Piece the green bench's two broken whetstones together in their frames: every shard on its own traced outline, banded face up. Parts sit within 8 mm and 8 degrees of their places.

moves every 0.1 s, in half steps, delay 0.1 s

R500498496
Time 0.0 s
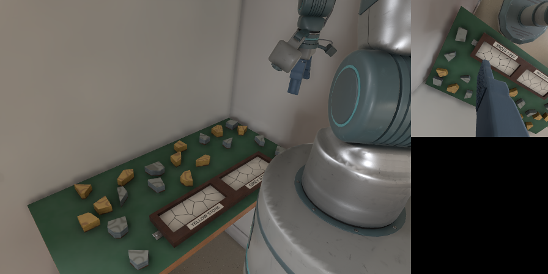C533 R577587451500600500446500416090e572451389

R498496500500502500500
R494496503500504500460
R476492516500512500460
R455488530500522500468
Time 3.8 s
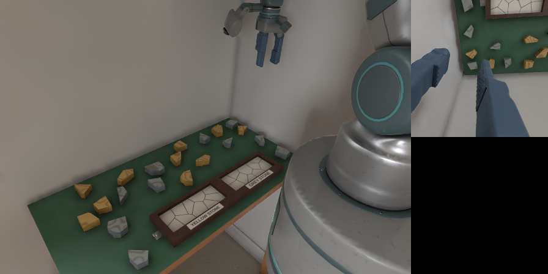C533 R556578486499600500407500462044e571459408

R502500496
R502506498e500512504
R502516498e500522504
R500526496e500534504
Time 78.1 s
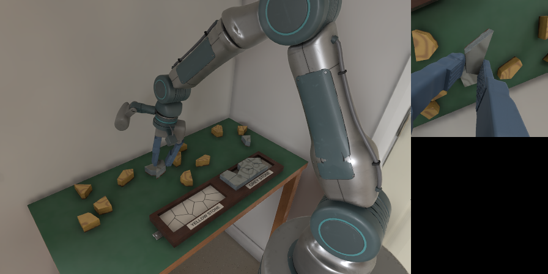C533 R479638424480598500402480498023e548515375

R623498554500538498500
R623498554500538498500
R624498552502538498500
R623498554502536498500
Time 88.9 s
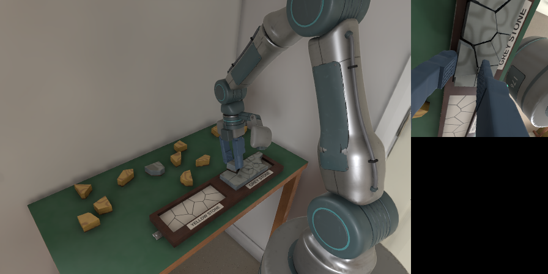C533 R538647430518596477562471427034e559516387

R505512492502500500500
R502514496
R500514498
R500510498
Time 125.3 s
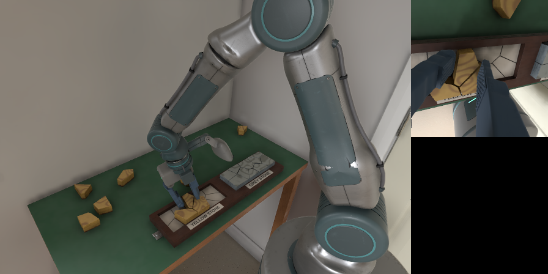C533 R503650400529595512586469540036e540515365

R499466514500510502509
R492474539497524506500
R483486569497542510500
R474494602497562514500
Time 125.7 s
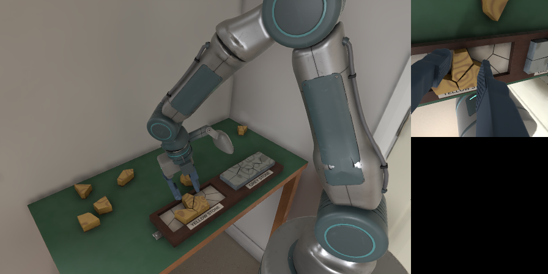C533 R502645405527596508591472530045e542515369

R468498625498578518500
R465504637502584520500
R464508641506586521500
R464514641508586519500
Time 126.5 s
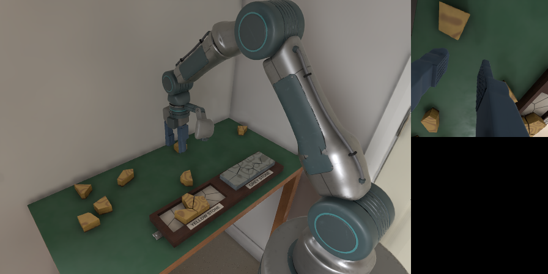C533 R489648455503600495574494433045e538531398

R489510531506520505500
hold
R498500500
R500498498502500500500
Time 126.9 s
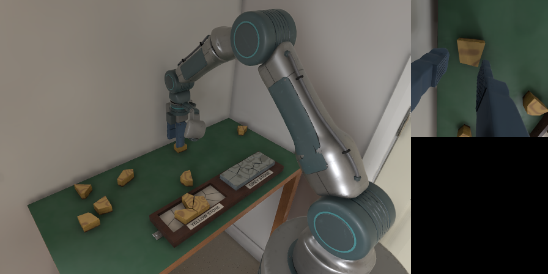C533 R487651465499600499560500420045e537535402

hold
hold
R501504494
R499512494
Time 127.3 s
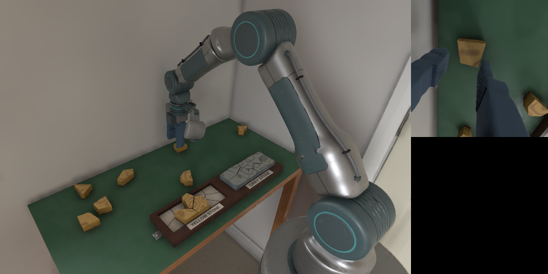C533 R487652465499600500560500420045e537535402

R499520494
R500522496
R500520498
R498512500
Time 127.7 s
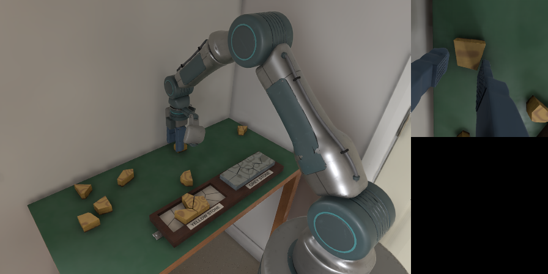C533 R486656464499600499560500420045e536537404

R498504500
hold
R502498498
R502498498500498500482
hold
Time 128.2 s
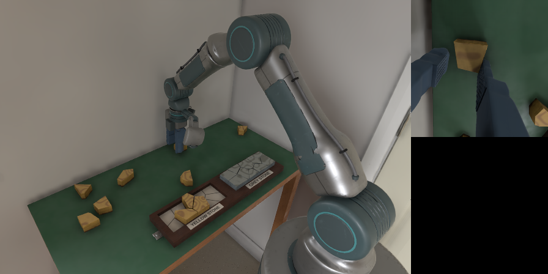C533 R486657464499600500560500420045e535538404

hold
hold
hold
hold
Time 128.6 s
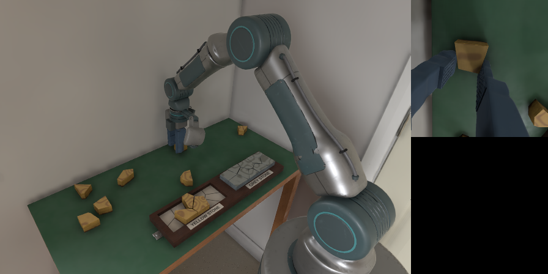C533 R486657464499600499560500420034e535538404

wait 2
R500490498
R500482496
R501468492
R502456484
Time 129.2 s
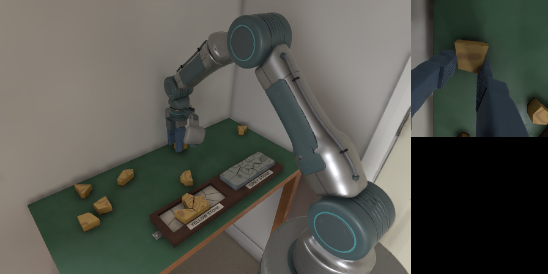C533 R486655464499600499560500420034e536536403

R502446458
R503442426
R504444392500498500500
R505450370500496500500
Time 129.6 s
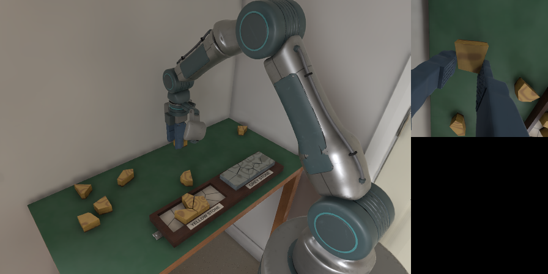C533 R487644451499600500561501420034e540526392

R506464358498494500500
R506474356
R506486356498496498500
R506494354498496498500
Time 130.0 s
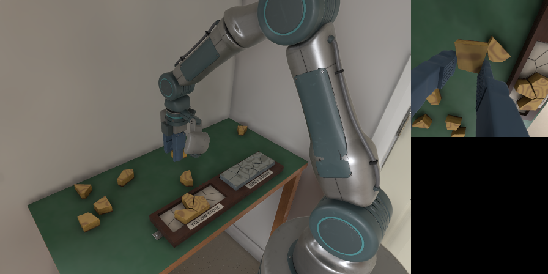C533 R488639422499600500563501422034e546515374

R506502354498496500500
R508508356496496500500
R508516356496496500500
R508522360498496500500
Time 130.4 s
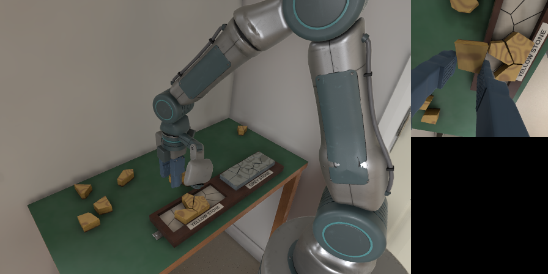C533 R489641393500600500565500424034e550510361

R506526376498496502500
R506524400
R504520436496498500500
R501514466
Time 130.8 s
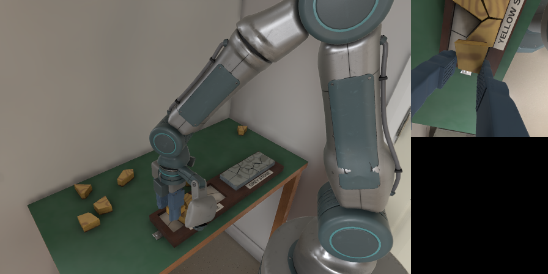C533 R490646372500600500567500425034e550510354

hold
R500500496
hold
hold
R502498500
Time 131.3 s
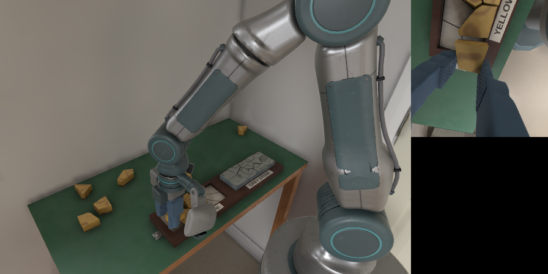C533 R490647370500600499567499426034e549510354

hold
R504498502
hold
hold
R502498500
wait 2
R502508500
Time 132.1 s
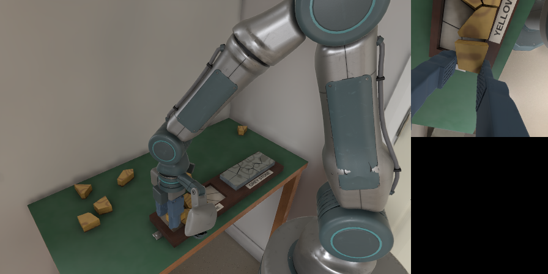C533 R490647371500600499567499426034e549510354

R502516500
R504520502
R504516504500500502500
R504514502
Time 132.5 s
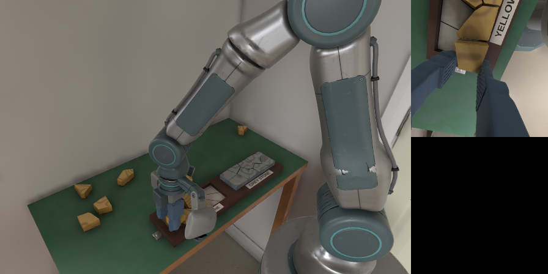C533 R490650371500600499567499426034e546511356

R502512500
R502514498
R504516498
hold
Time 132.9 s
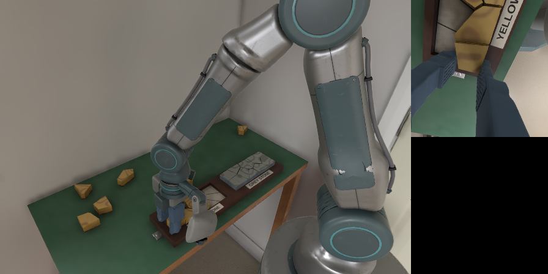C533 R490654371500600499567499426034e543512356

R502502500
hold
hold
R502500500500500500510
R502500500500500500507
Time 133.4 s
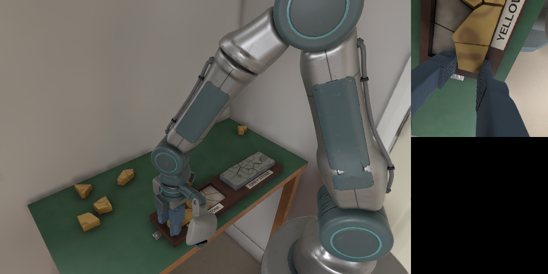C533 R490655371500600499567499426034e543512357

hold
hold
hold
hold
R502490498
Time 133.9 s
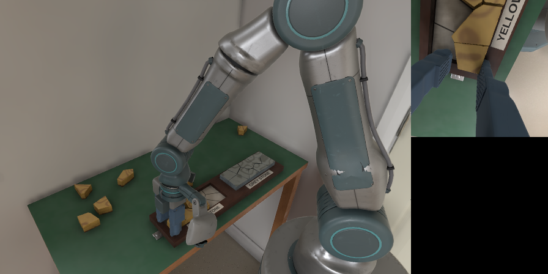C533 R490655371500600499567499426041e543513357

R502480498
R502464498
R500454502500498500508
R489452507500490498500
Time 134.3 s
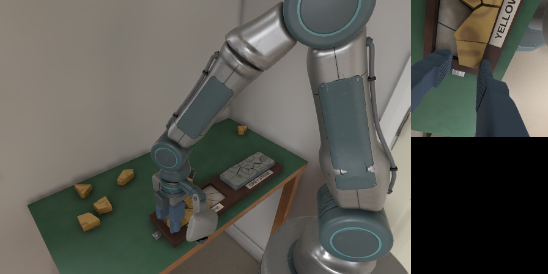C533 R490649371500600499567499426041e548510355

R475456514498478498500
R449470525497458494500
R426484537495438491500
R409496545495424489500
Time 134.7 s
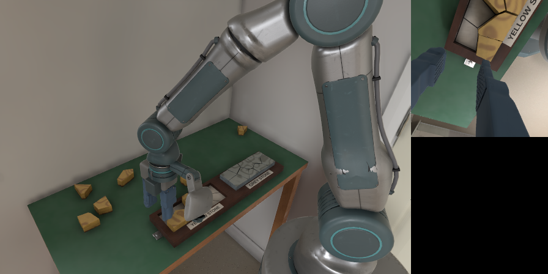C533 R481642376504600497585495447049e543512357

R403498551495418489500
R400502553499416488500
R400506553501416488500
R401512551503416488500
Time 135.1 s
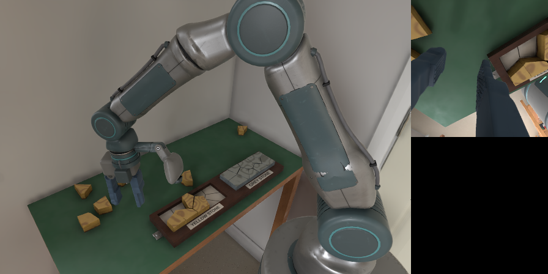C533 R460643387515599500599485504049e525524363

R403516551503418490500
R413518546505428492500
R430518539507442495500
R457512524506462497500
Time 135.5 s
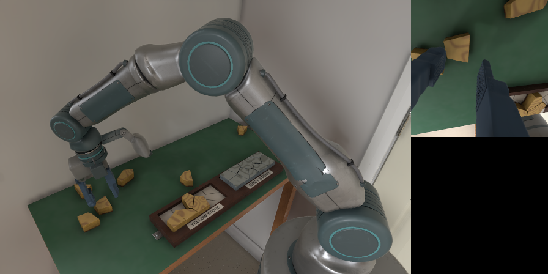C533 R442647396519598510583478551049e510537366

R479508514504480500500
R493502505502492502500
hold
hold
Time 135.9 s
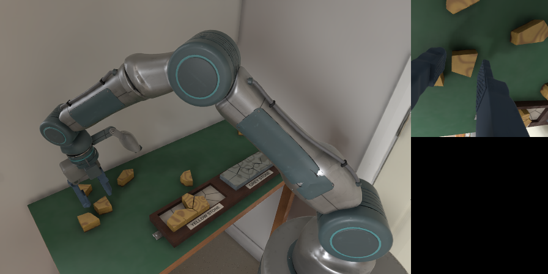C533 R439648398519597514578477559049e508540366

hold
R502504500
R504512500
R504522498
R504524498
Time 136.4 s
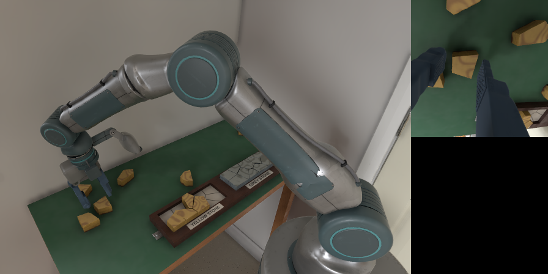C533 R439650398518597514578477558049e507541366

R502520498
R500512500500502502500
R500504500
hold
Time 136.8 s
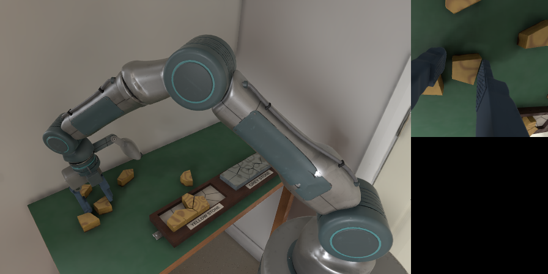C533 R439655397518597514578477558049e506542367

hold
R502498500500500500482
hold
hold
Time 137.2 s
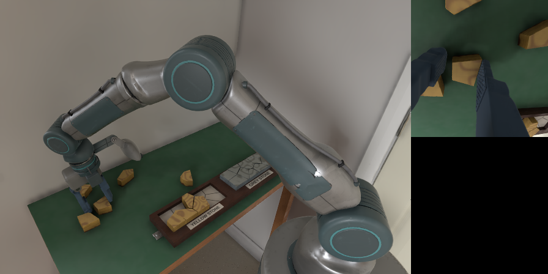C533 R439655397518597514578477558039e506542367

hold
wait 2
R502496500500500500490
hold
hold
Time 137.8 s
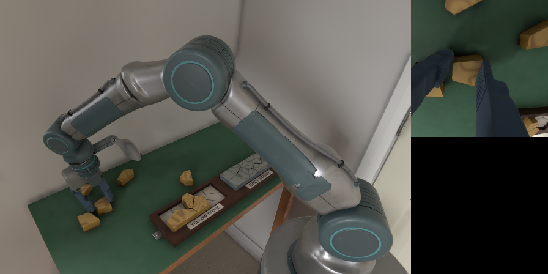C533 R439655397518597514578477558039e506542367

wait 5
R504496500
hold
hold
R502496500
hold
hold
R502490500
R504482500
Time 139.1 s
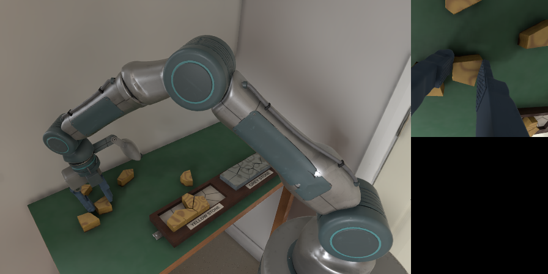C533 R439654397518597514578477558039e506542367

R506468501
R514458499
R536448499500504500500
R564446500500506500500
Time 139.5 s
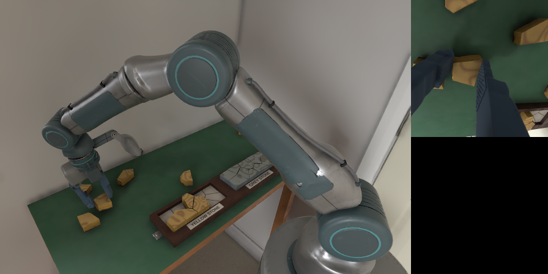C533 R440648397518597514578477558039e510537366

R595448499500510500500
R613458497500512498500
R623474498500514498500
R625490498500514498500
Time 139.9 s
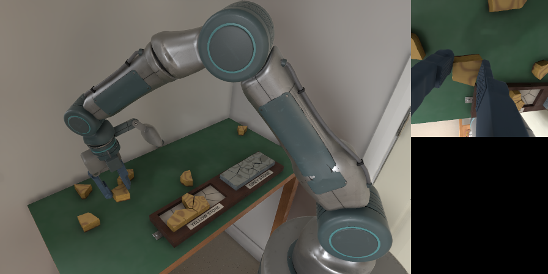C533 R460639397519597513583477552039e526523364

R625504498498514498500
R621514498500514496500
R607518498500512496500
R587516496500508498500
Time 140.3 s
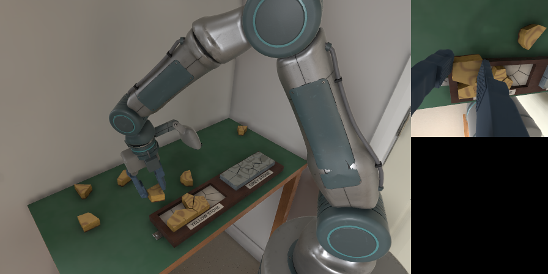C533 R484641397521597511587476543039e539515363

R557512497
R530508499500504498500
R510504499
hold
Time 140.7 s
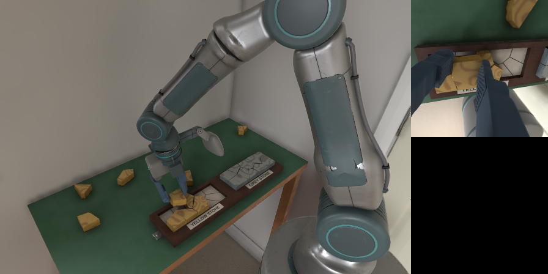C533 R494644396522597510588476540039e542514363

hold
hold
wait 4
R502508498
R502518498498498502500
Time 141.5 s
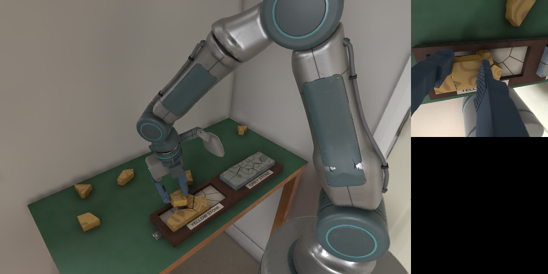C533 R494645396522597510588476540039e541514363

R504520498
R506514499
R506512497
R504514498
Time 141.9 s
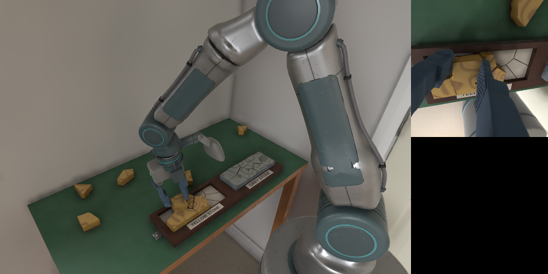C533 R495649396521597510588477541039e539515364

R502514500
R502510500
R502504500
R502500500
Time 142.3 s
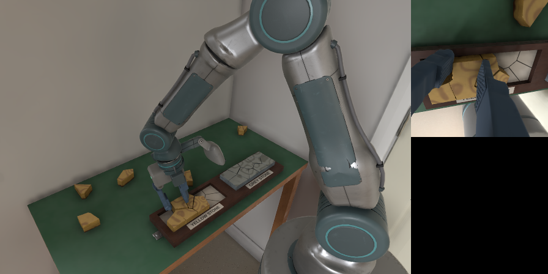C533 R495651396521597510588476541039e538516365

hold
hold
R502500500500500500510
R502500500500500500505
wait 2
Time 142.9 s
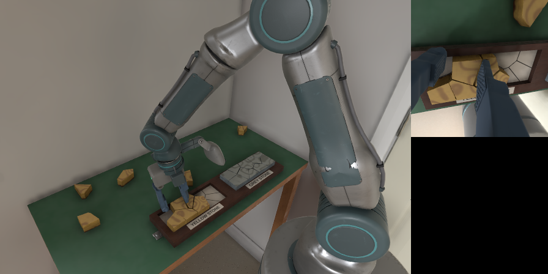C533 R495651396521597510588476541049e538516365

hold
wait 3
R504488500
R502476500
R498462498
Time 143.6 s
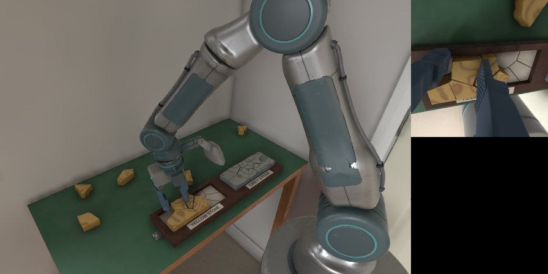C533 R495650396522597510588476541044e539515364

R488456497500498500506
R463464490500490500500
R435478484500482500500
R404492477500474500500
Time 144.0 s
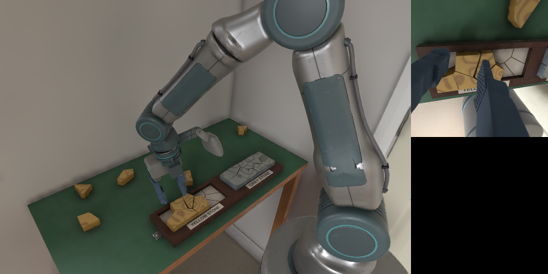C533 R490643395521597511586477545050e539515362

R382496473500468502500
R370502469500466502500
R369506467500466502500
R369512467500466502500
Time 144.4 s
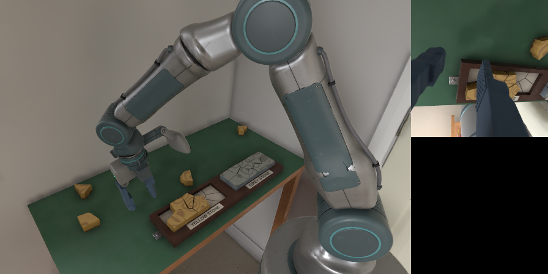C533 R466642389518597515574476562050e525523360

R372516470500466502500
R386520473500470504500
R408520479500474504500
R443514486500484504500
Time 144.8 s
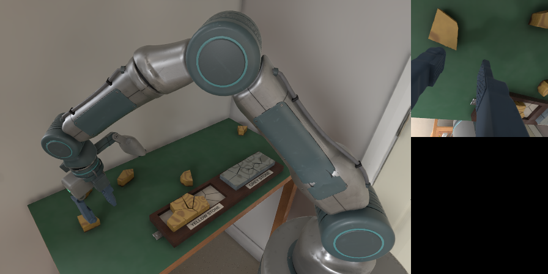C533 R441646383514597518559477578050e510534357

R473508493500492502500
R492502499
hold
hold
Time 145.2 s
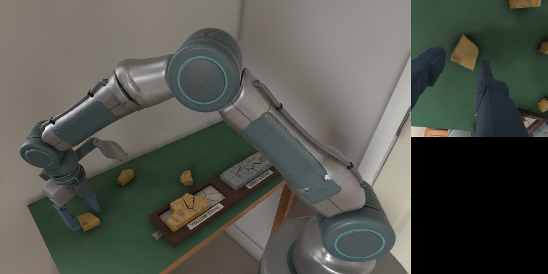C533 R435648382513597519554477581050e508537357

R502498500
hold
R502506500498498502500
R504512500
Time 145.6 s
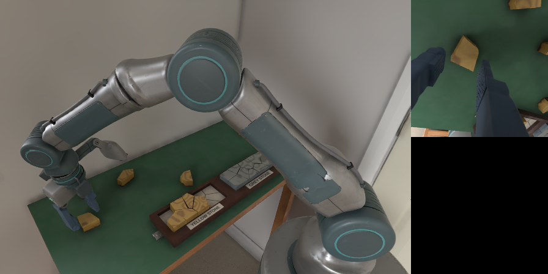C533 R435649382512597519554478581050e508537357

R506520503
R504524500
R502522500
R500514498
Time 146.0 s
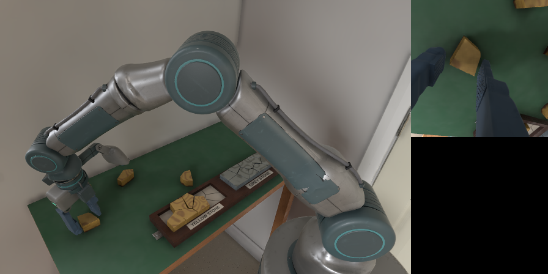C533 R435654382512598518554478581050e506539357

hold
hold
R502496500500500500482
hold
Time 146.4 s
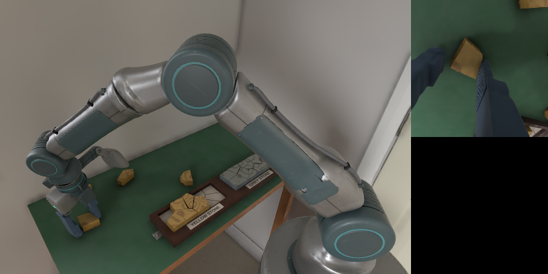C533 R435655381512598518554478581047e506539357

R502498500
hold
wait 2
R502490500
R504482500
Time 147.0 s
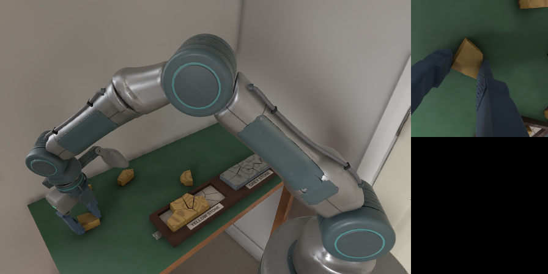C533 R435655381512598519554478581041e506539357

R506468501500504500500
R514458501500510500500
R536448501500528500500
R560446500500548500500
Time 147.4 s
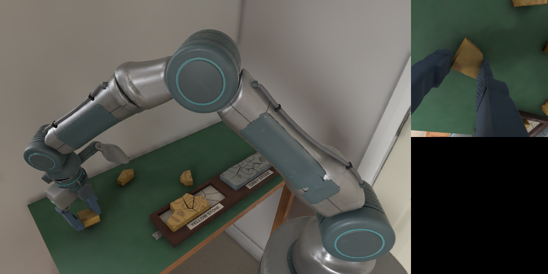C533 R436649381513598518558478579041e510535357

R589448499500570500500
R605458498498584500500
R617474499498594498500
R617490497498596498500
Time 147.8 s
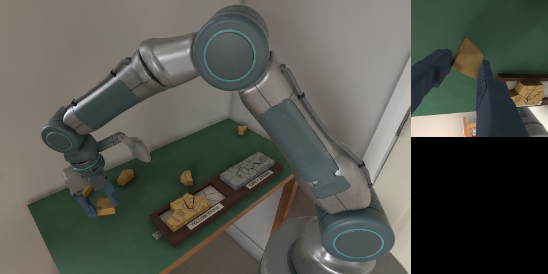C533 R454640381519598509589479540041e522524359

R617504497498596498500
R613512497498594498500
R599516497498582498500
R581516498498566498500
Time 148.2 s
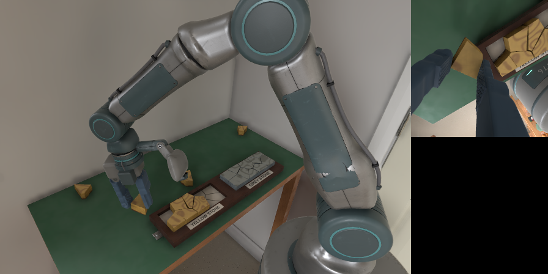C533 R477641381521598494595478476041e534517361

R552512499498542500500
R528506499500522500500
R510502499
R504500498500502498500
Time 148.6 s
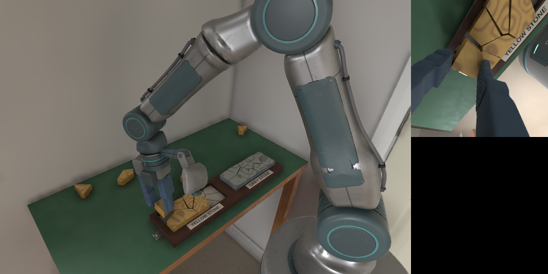C533 R486644380519597488584478451041e538516363

R502498500500500500500
hold
R502496500
R500498500
